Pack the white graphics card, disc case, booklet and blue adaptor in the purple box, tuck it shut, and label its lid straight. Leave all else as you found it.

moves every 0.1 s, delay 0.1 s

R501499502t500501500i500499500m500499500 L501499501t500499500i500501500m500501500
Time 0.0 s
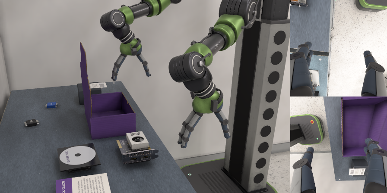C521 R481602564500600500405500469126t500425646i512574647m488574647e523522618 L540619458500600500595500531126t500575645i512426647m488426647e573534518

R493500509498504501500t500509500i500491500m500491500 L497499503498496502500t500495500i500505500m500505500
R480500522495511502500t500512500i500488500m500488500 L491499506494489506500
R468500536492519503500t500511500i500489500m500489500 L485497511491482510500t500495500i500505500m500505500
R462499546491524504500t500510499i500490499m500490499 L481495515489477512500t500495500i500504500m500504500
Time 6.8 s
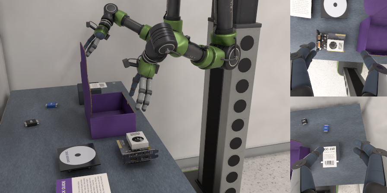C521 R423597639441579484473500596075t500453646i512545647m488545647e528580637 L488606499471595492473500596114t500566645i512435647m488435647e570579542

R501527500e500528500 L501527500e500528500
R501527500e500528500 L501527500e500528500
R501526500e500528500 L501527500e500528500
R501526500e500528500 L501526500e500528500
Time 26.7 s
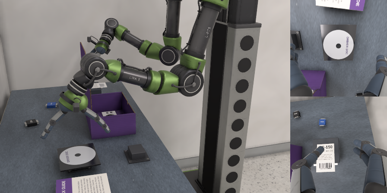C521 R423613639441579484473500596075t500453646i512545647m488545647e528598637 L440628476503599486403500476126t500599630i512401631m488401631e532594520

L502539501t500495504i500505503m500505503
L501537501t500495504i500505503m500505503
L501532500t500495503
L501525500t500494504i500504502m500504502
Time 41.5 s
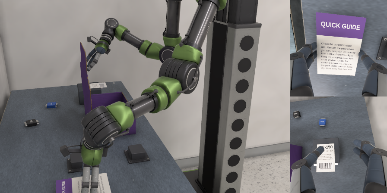C521 R423613639441579484473500596075t500453646i512545647m488545647e528598637 L454646435480598495476500597100t500559646i512441647m488443646e523580488

R487504491500500498500 L502477504
R480505487501500497500 L505462510
R479506486501500496500 L509453517
R478506486501500496500 L516455531498496503500
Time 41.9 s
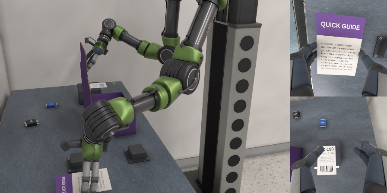C521 R420614636442580484473500596075t500453646i512545647m488545647e525598638 L454640436480598495475500597100t500559646i512441647m488443646e524581489

R479506486501500496500 L522463544496493506500
R479506487501500497500 L528475556496492507500
R479505487501500497500 L530484562497495507500
R479506486501500497500 L531490564498497505500
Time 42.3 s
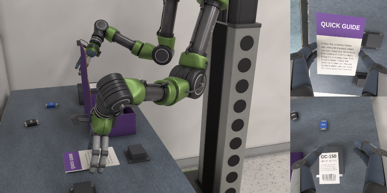C521 R412617631447583485473500596075t500453646i512545647m488545647e516597640 L461626450475596489469502595100t500559646i512441647m488443646e537592506

R478505485501500497500 L530493564499499504500
R478506485500500496500 L529493564500500502500
R478506486500500496500 L527493565501502501500
R478506486501500496500 L524493566503503500500
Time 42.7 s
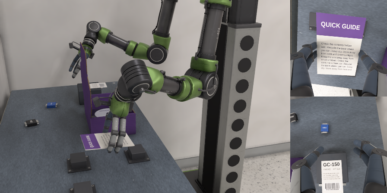C521 R404619626450586486473500596075t500453646i512545647m488545647e508596640 L470624471471595487468503595100t500559646i512441647m488443646e550597523

R479506486501500497500 L519494567503505499500
R479505485501500497500 L512495568503504498500
R479506485501500497500 L506496568503503497500
R480506484501500496500 L498497569503502497500
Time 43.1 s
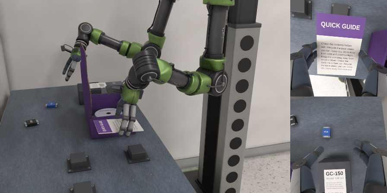C521 R397621621454588487473500596075t500453646i512545647m488545647e501594639 L476622493472595491471501596100t500559646i512441647m488443646e561598533

R481507483501500496500 L492497568502501497500
R482507482501501494500 L486498568
R483508481502502492500 L483498568501500498500
R484509480502503490500 L481499567502500498500
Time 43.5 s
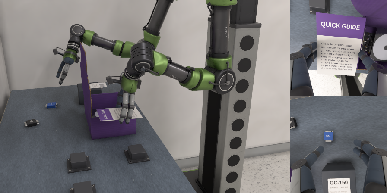C521 R391624616459590489473500596075t500453646i512545647m488545647e493591638 L473621515475596492472501596100t500559646i512441647m488443646e566597534

R486509478502504489500 L480499567502500498500
R488510478502504489500 L479499567502500498500
R489510477503504489500 L479499567502500498500
R490510477503504489500 L479498567501500498500
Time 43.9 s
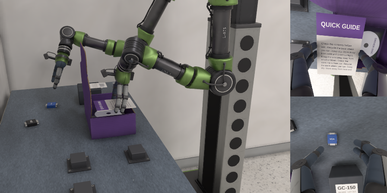C521 R386628609470595492478501597075t500453646i512545647m488545647e483587635 L466621537478597493472500596100t500559646i512441647m488443646e563598531

R490509478503504489500 L480498564501500498500
R493507485 L485499547
R497503492 L492499526
hold
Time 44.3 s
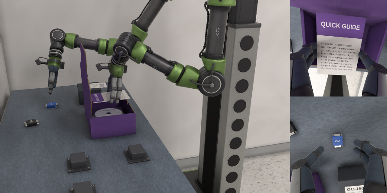C521 R383631603481598496481500598075t500453646i512545647m488545647e476583632 L460621556480598494472501596100t500559646i512441647m488443646e555598531

hold
R502498499500500500500
R501499500 L501499500501501500500
hold
